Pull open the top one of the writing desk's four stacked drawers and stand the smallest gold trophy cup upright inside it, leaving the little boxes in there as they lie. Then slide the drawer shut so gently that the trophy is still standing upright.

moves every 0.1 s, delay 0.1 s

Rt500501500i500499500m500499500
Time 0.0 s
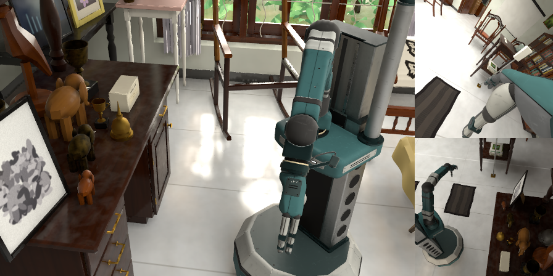C534 R551688431501600500468500405096t515488623i521606624m504606625e582612541

R497502502500499501500t500512501i500488501m500488500
R494505506501498502500t500511501i500487501
R487510512503495505500t500514501i500487501m500488500
R478515518505492508500t500513500i500488500m500488500
R471521524506489510500t500512500i500489500m500488500
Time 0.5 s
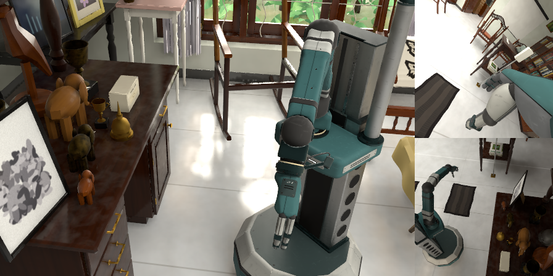C534 R545692435493600504475502403071t515504625i521589626m504591625e581612542

R467524528507488512500t500512500i500490500m500488500
R465525530507487512500t500511500i500489500m500488500
R464525531508487512500t500510500i500489500m500488500
R464526531508487512500t500508500i500494500m500495500
R463526531508487511500t500502500i500496500m500495500
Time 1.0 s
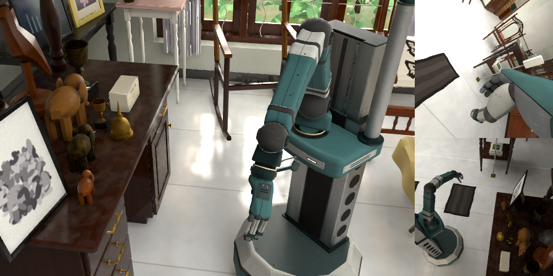C534 R529704449472595512495511401039t515519625i521573626m504574625e577612543

R463526531509488511500t500503500
R463526531509487510500t500503499i500495499m500497499
R464526531509487510500t501512498i500491498m500495499
R464526532509487510500t500501500i500501500m500499500
R463526532509487509500i500503501m500501501
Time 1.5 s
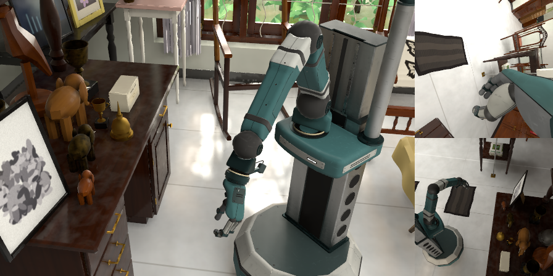C534 R507719467449584517516529406024t516528623i521566625m504568625e568615543

R463526532510488509500i500505501
R463526531510488508500
R463526532510487508500
R463526532510487508500
R463526533510487507500
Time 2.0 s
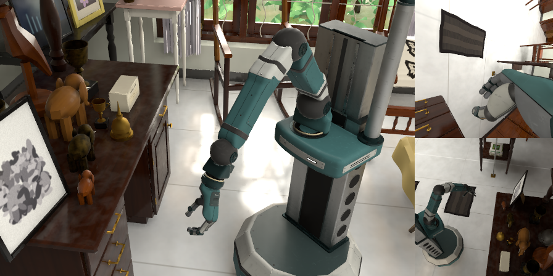C534 R488733483433572517531549418032t515523624i521570626m504570626e557620542

R463526533510487507500
R463526532510487506500
R464526532510487506500
R464526533510487505500
R464526533510487505500
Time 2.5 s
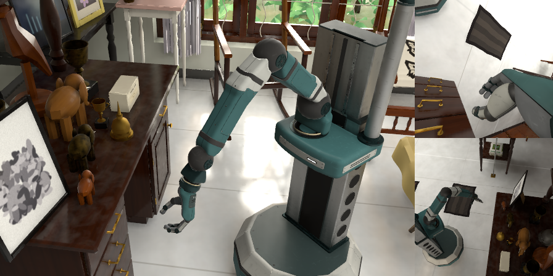C534 R468746499422561513542567438032t515523624i521571626m504570626e544629543

R463526532510487505500
R462526532510487504500
R462526531510488503500
R463525527508490503500
R465524522506493502500
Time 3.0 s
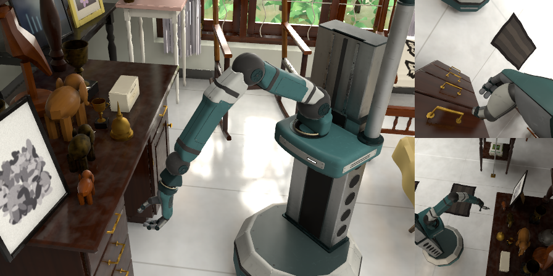C534 R448760514416554505548579461032t515523624i521571626m504570626e530643547

R472519515504497501500
R481512508
R490506504
R496502501500500501500
R499500500
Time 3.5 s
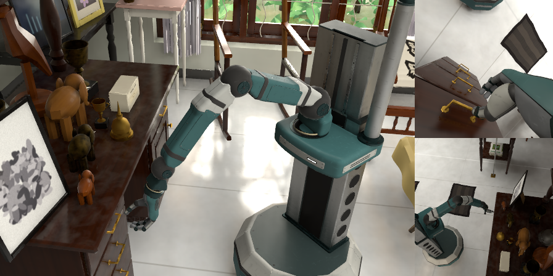C534 R439766519415553504549580466032t515523624i521571626m504570626e524651548

hold
R500500500
R497502500
R493505501
R486509502500501500500
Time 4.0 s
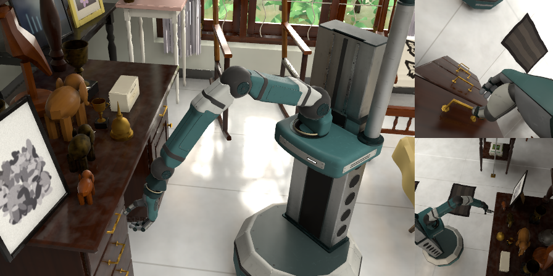C534 R437767519415553504548580466032t515523624i521571626m504570626e524652548

R478513503500502500500
R477514503500502500500
R481512502500502500500
R486508502
R489507502500501500500
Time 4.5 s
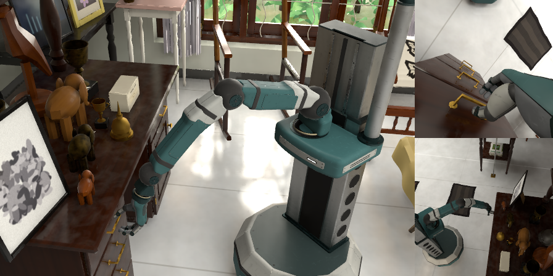C534 R427773520416553507548580464032t515523624i521571626m504570626e519664549

R493505501
hold
hold
Rt500502500i500498500m500498500
Rt500506500i500494500m500494500
hold
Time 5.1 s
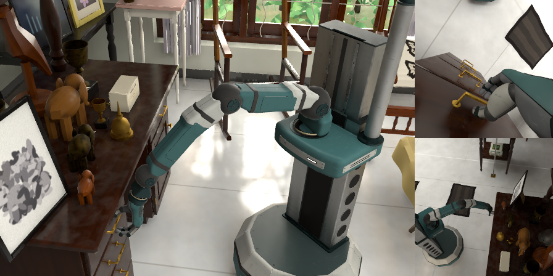C534 R425775520416553507547580464030t515524624i521570626m504570626e518666549

Rt500505500i500494500m500494500
Rt500504500i500494500m500494500
Rt500504500i500494500m500494500
Rt500504500i500494500m500494500
Rt500504500i500494500m500494500
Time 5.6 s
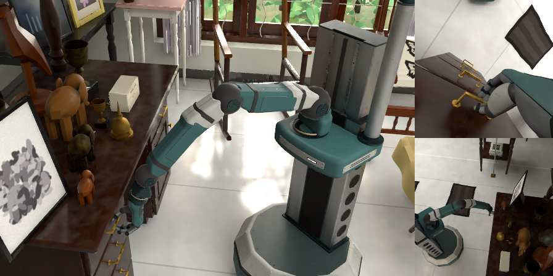C534 R425775520416553507547580464012t515532624i521559626m504559626e518666549

Rt500504500i500494500m500494500
Rt500505500i500493500m500499499
Rt500501500i500497500m500497499
Rt501507497i500495497m500495497
Rt501513495i499491495m500492497
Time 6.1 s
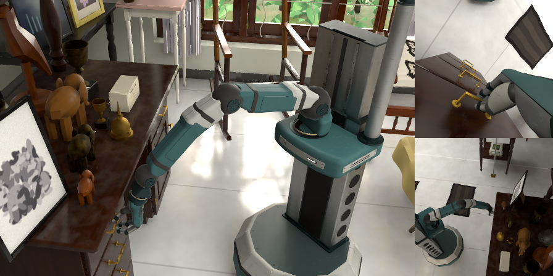C534 R425775520416553507547580464004t515535625i521552626m504556626e518666549

Rt502518493i499490494m500492496
Ri499492496m501492496
R504498499
R508498499500500499500m501492496
R515499498501499497500t502513495
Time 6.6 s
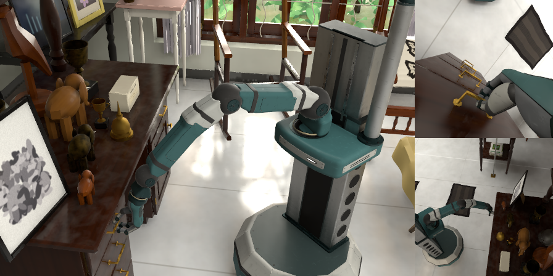C534 R426775520416554508548580464000t515540623i521551624m505555625e518666549

R524499496502498496500i499491496
R534499495502497495500
R541499494502496496500
R545499493502496497500
R547499493501496497500
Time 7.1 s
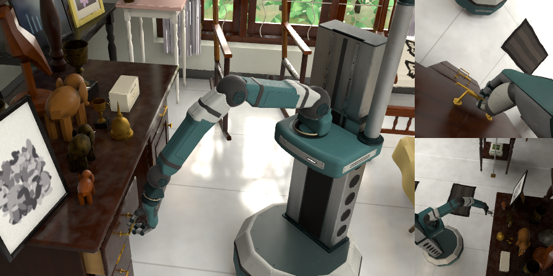C534 R441775518419559505555578469000t515540623i521550624m505553625e522658547

R547499494501495499500
R547499494500495500500
R547499494500495500500
R548499493500495500500
R548499493499494501500
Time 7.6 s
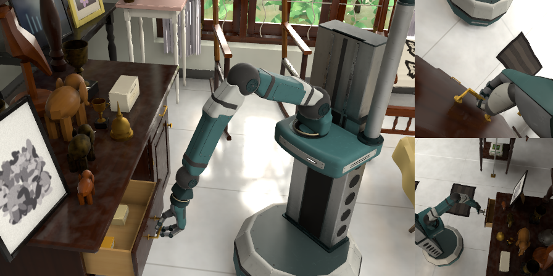C534 R467775515419559497558578475000t515540622i521550624m505553625e531645542

R547499494499494501500
R543499494500494500500
R537499495501495499500
R527499496501496499500
R518499497500497499500
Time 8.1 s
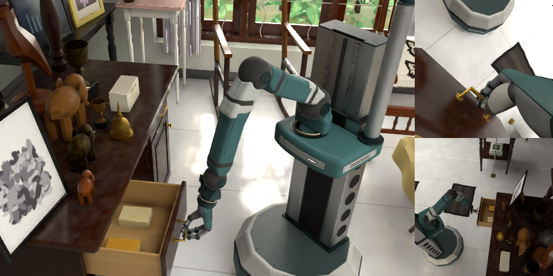C534 R487775512420559489560578480000t515542622i521550624m505553625e538639539

R511498498
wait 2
R501499500500500500500
Rt502509497i500493497
R501498500t501504499i500497499m500497499
Rt500499500i500501500m500501500
Rt500498500i500502500m500502500
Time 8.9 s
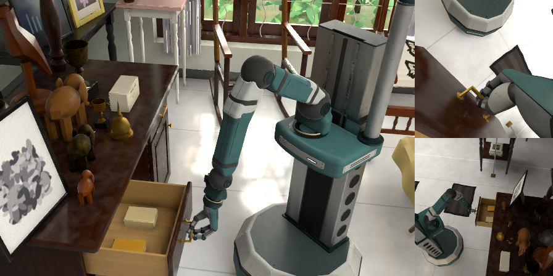C534 R490775512420559488560577481000t515541622i521551624m504554625e539638538

R502498499t500496500i500504500m500504500
R504495499500499500500t500487501i500514500m500512500
R508491499500498500500t501470501i500525500m500528499
R512486499t501463501i499542498m500534497
R515480499500499500500t500474501i500528500m500523499
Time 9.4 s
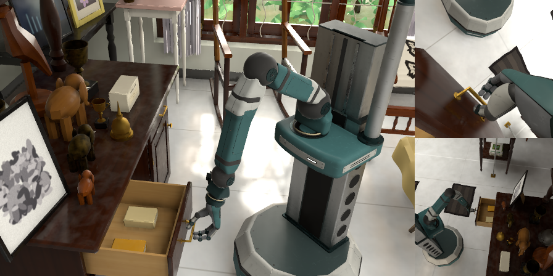C534 R493771511421559487561577482050t515515624i521578625m504580625e542634539

R512475505498505500500t500488500i500514500m500512500
R505471513495514499500m500503501
R500470521492522499500m500501501
R497470525490526499500i500499501
R494471527489528499500
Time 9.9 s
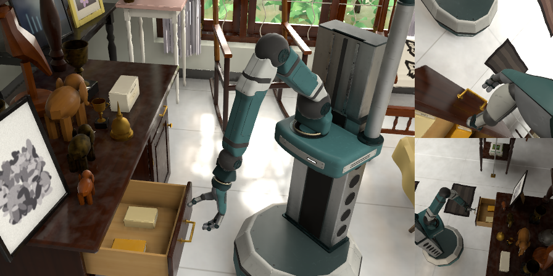C534 R496756519420560503553573458074t515502624i521592625m504592625e550622548

R493472528489529498500
R492473528489529498500
R491475528489529499500
R489477528489528499500
R487477529489528499500
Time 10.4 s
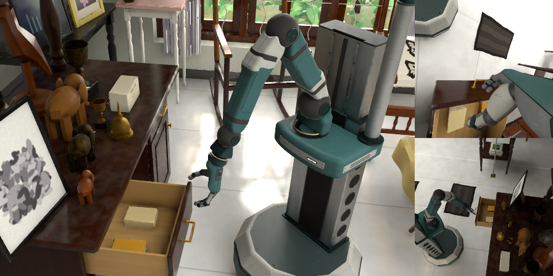C534 R493744533429565528526561425074t515502624i521591626m504592625e556614558

R486478529488528499500
R485480530488529499500
R484482530488528499500
R482482531488528500500
R481482531488528500500
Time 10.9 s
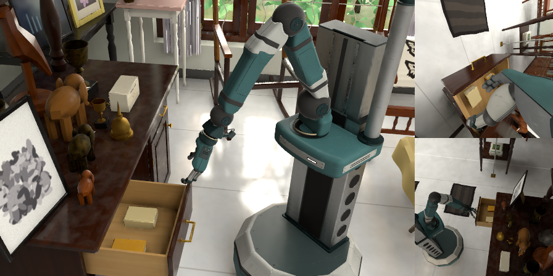C534 R485732550452575545479540411074t515502624i521591626m504592625e563609569

R480484532487528500500
R479485532487528501500
R479485533487527501500
R479485533487527501500
R478485533487527502500
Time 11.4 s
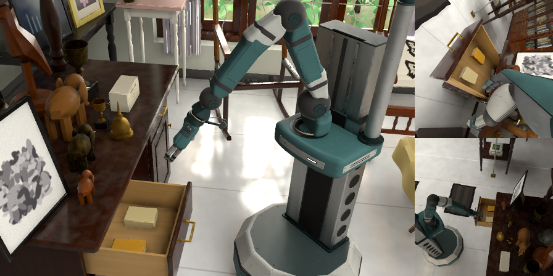C534 R475724566476586544435519426074t515502624i521591626m504592625e564608575

R478485534486527503500
R478485535486527503500
R477486535486527503500
R477486535486526504500
R476486535485526505500
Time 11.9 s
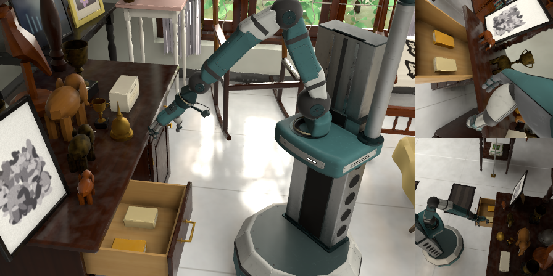C534 R464717582490596528407500464074t515502624i521591626m504592625e562608581

R476486536485526505500
R476487536485526505500
R475487536484525506500
R473486536484525507500
R472486536484525507500
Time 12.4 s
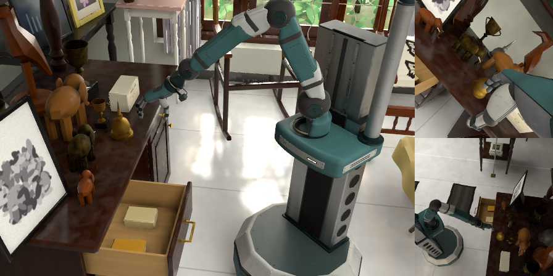C534 R452711597489599506401488509074t515502624i521591626m504592625e558610585

R471487535483524508500
R469487535483524508500
R468487535483523509500
R466487534482523510500
R464487533482522510500
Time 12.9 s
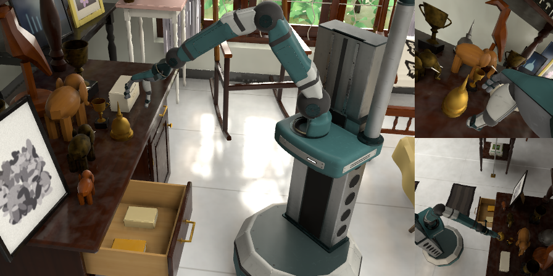C534 R432702616470593480420487558074t515502624i521591626m504592625e548617593

R463489533481522510500
R462492530482520510500
R461496526483518510500
R467501518487513508500
R479506508493507505500
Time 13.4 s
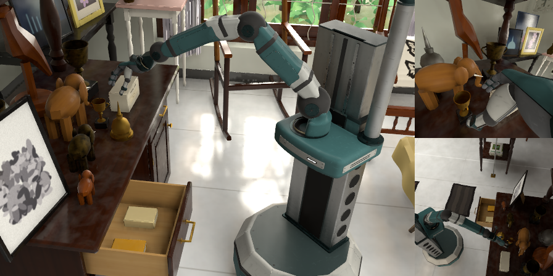C534 R412699629447578467446499584074t515502624i521591626m504592625e536628599

R490506502497503503500
R496503500
hold
hold
R500501499
R496505497500499500500
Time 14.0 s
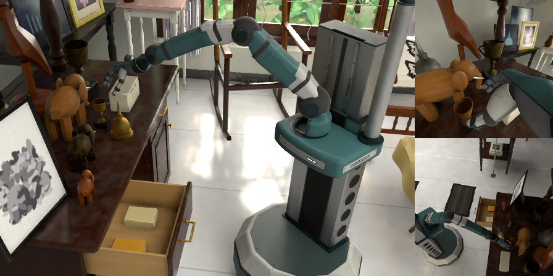C534 R409700630445576466448500585074t515502624i521591626m504592625e534631600

R492511495
R486519491500498500500
R482525488500497500500
R483524489
R486520491500498501500
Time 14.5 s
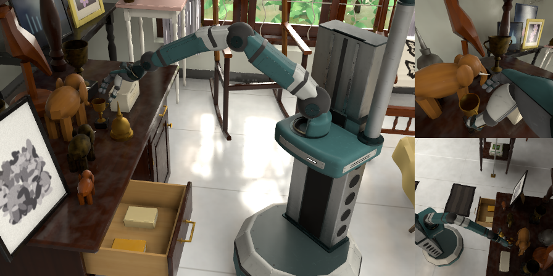C534 R402709626446576464445501584074t515502624i521591626m504592625e527639599

R489515493
R492511494
R496506497500499500500
R499502499
hold
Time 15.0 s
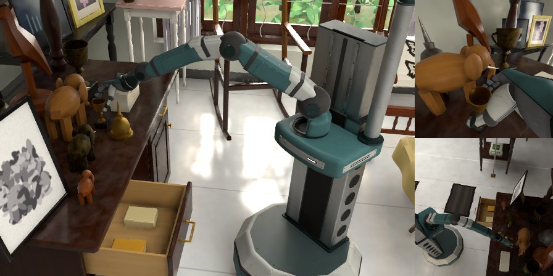C534 R398715623446576463443500582074t515502624i521591626m504592625e524644599

R500500500
Rt500506500i500496500m500495500
hold
Rt500506500i500496500m500495500
Rt500505500i500496500m500495500
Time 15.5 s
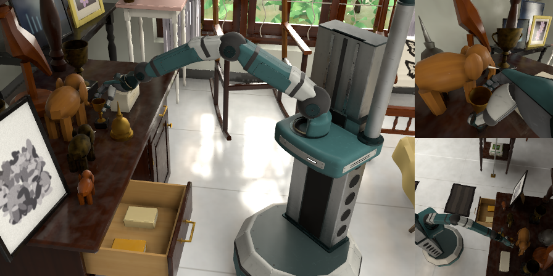C534 R398715623446576463443500582065t515508624i521587626m504587626e524644599

Rt500505500i500496500m500495500
Rt500505500i500496500m500495500
Rt500504500i500496500m500495500
Rt500504500i500496500m500495500
Rt500504500i500495500m500495500
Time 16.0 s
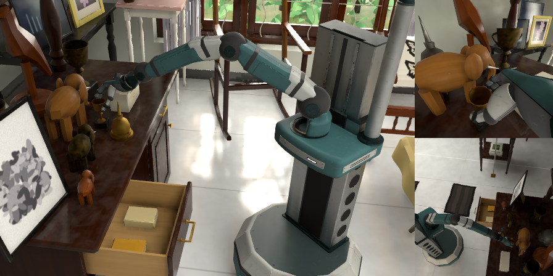C534 R398715623446576463443500582051t516514624i521581626m504580626e524644599

Rt500504500i500495500m500495500
Rt500504500i500495500m500494500
Rt500504500i500494500m500494500
Ri500494500m500499500
Rt500499500i500494500
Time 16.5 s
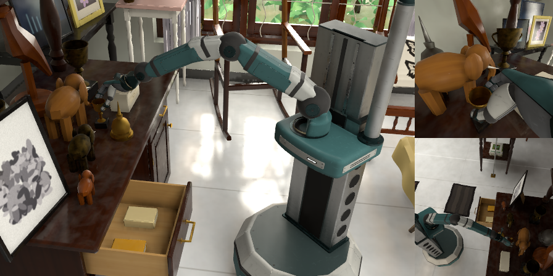C534 R398715623446576463443500582041t516518624i521574626m504574626e524644599

Rt500503499i500498499m500497499
Rt500510499i500494499m500495499
R500499500t500513498i500494498
R500494500t501514498i500493499m500496499
R500486500m500495499
R500477500t501514498i500491499m500494499
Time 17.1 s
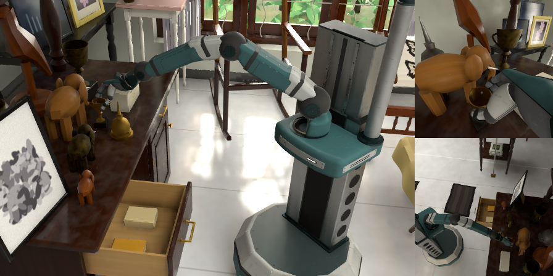C534 R398713623446576463443500582039t515519624i521573625m504573626e524643599

R501470499i500491498m500494498
R502466494t501516497i499490498m500494498
R503465488500498500500i499490498m500494498
R505462478500497500500t502517497
R507459470500496500500
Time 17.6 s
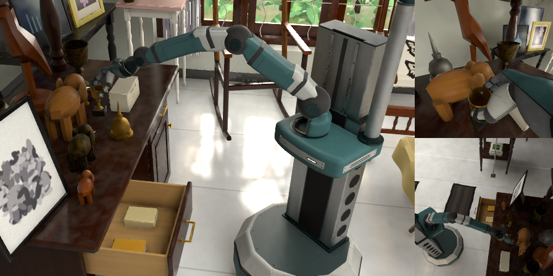C534 R399695618447576462442500581038t515519624i521572625m504572625e529635596

R509458465500495500500
R510460463500495500500
R512465459500494500500
R515471456500494500500
R520480453500493499500
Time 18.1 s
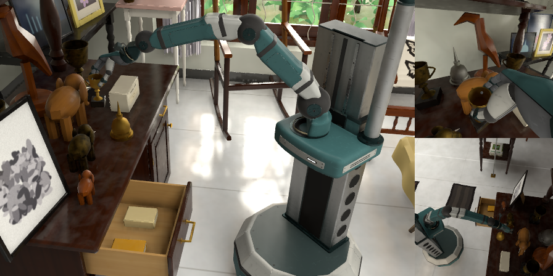C534 R406676598451576457434499575038t516519624i521572626m504572625e539623588

R524488451500493499500
R526498452500493500500
R528506452500493500500
R528513453500493499500
R528517454500493499500
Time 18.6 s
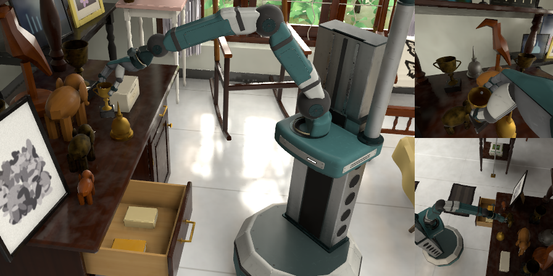C534 R420676573457576451425500566038t516519624i521572626m504572625e551614581

R528521456500493500500
R528524457500493500500
R527528459500493499500
R525531461500493499500
R524533462500493500500
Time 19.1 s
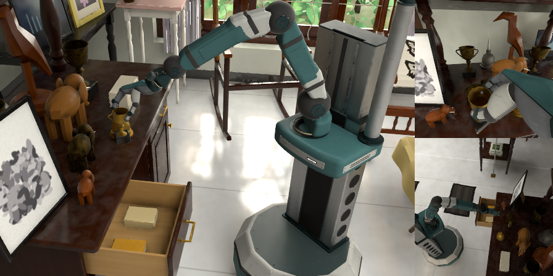C534 R435689552464576446417500556038t516519624i521572626m504572625e557611576

R524535463500493500500
R523538464500493500500
R521540466500493499500
R519541468500494499500t500516497
R519542469500494500500
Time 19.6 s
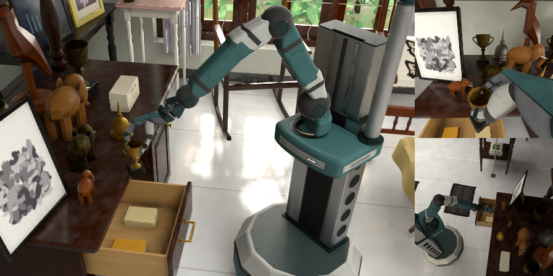C534 R447710534471576442411500545038t516519624i521572626m504572625e553613570

R518543469500494500500
R518543470500494500500
R517544472500494500500
R516544475500495500500
R512541481499496500500
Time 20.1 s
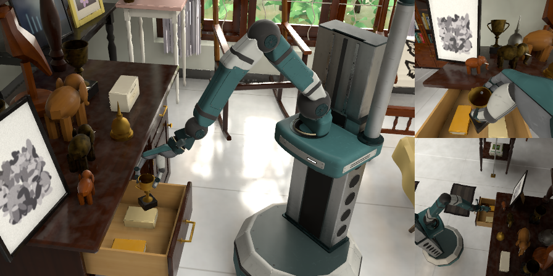C534 R456733519477576439406500535038t515519624i521572626m504572625e542623561

R507536488
R503534494500499500500
R501533498
R500527500
R500518501
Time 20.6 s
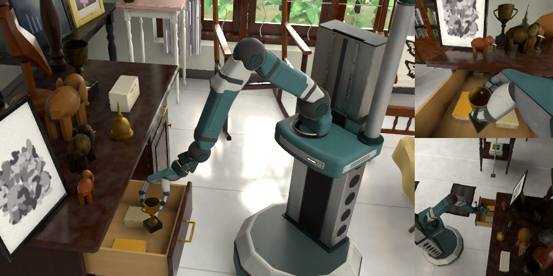C534 R458751516479576439406500533038t515519624i521572626m504572625e533634555

R500509501
hold
hold
hold
R500504500
R500510500
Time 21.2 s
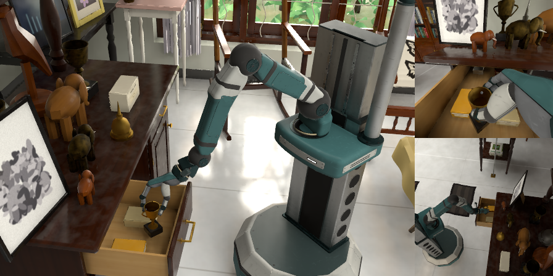C534 R458754516479576439406500533038t515519624i521572626m504572625e531636555

R500517500
R501521500
R501518500
R500513500
R500509500
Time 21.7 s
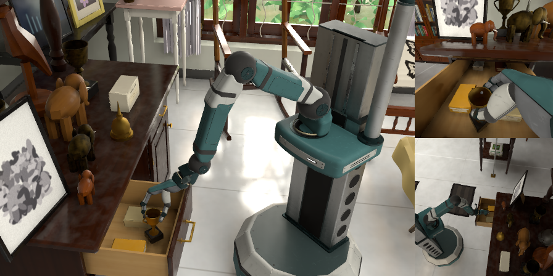C534 R458763516479576439406500533038t515519624i521572626m504572625e527643553

R500507501
hold
hold
R500501500
hold
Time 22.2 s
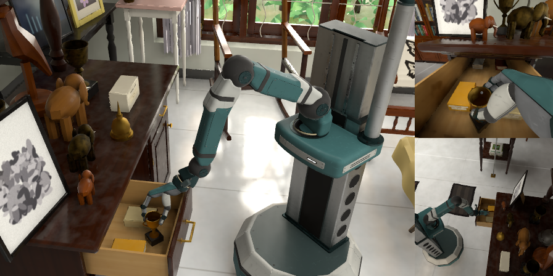C534 R458765516478576439406500533038t515519624i521572626m504572625e526645553

Rt501513498i500492498m501496499
Rt500504500i500497500m500499500
Rt500499500i500501500m500501500
Rt500497500i500503500m500503500
Rt500495500i500505500m500505500
Rt499486500i500515500m500516500
Rt499490500i500513500m500513500
Ri500508500
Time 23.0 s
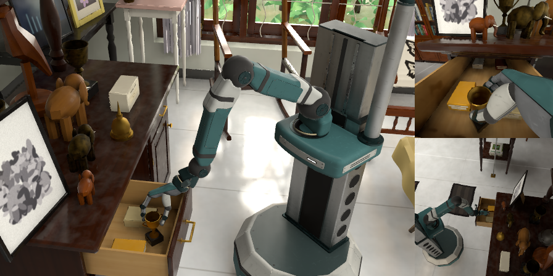C534 R458765516479576439406500533059t515509625i521583626m504583626e526645553

hold
hold
R500499500
R500495500
R500490500
R500481500
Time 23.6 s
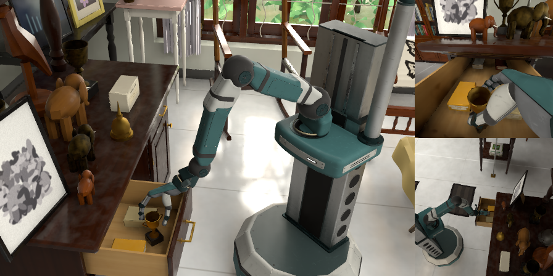C534 R458764516478576439406500533067t515506625i521588626m504588625e527643553

R501474500500500501500
R502465499502497505500
R504459498505493510500
R506456496507491516500
R508457494508490519500
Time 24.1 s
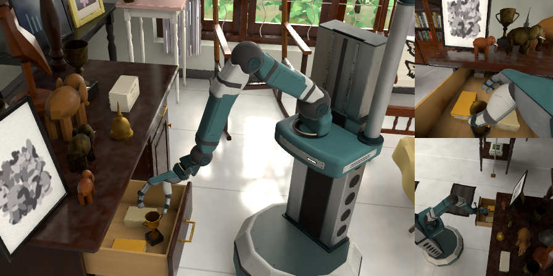C534 R459746516474576441404488527067t515506625i521588626m504588625e535631556

R512467492508490518500
R515479490507491515500
R514490491505493511500
R510497493503496507500
R505500496501498503500
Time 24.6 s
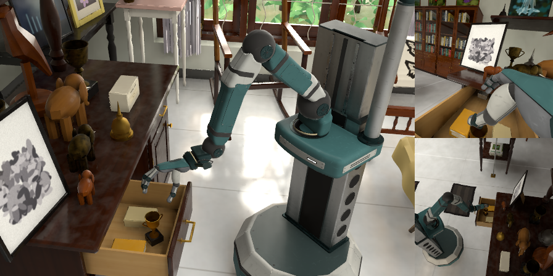C534 R465734513462575445409460509067t515506625i521588626m504588625e540626556

R502500498
hold
R500500499
R501500499t500504500i500497500m500495500
R504501498501498502500
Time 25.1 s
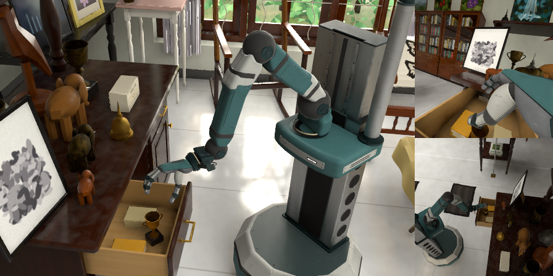C534 R465734512462574445409459508066t515506625i521587626m504587625e541626555

R508502495502497505500t500504500m500495500
R516506491504495508500t500504500i500497500m500495500
R524511486505492511500t500504500m500495500
R532517481506490514500t500504500i500497500m500495500
R537524477507488516500t500504500i500497500m500495500
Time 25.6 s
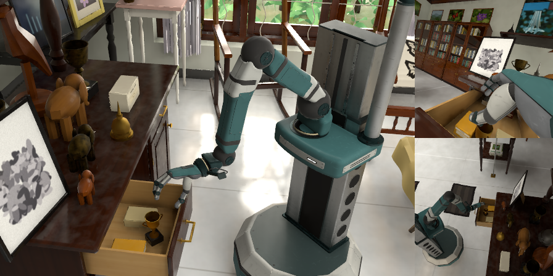C534 R475738507456572446417444494053t515513625i521583626m504578625e538631549

R539529475507488518500t500504500i500496500m500495500
R538534474506488518500t500504500i500496500m500495500
R532540474506489518500t500504500i500495500m500495500
R525545475505491518500t500504500i500494500m500495500
R516548477504493517500t500504500i500494500m500495500
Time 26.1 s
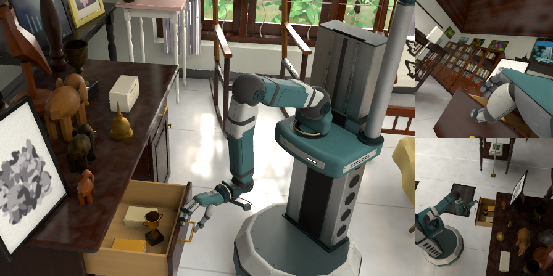C534 R491754495445563445440425473042t515518625i521577626m504571625e532651535

R509549480504495515500t500505500i500493500m500495500
R501543486503497512500t500505500i500493500m500495500
R495535491502499508500t500505500i500493500m500495500
R492523496501501504500t500505500i500493500m500495500
R489513499t500505500i500493500m500495500
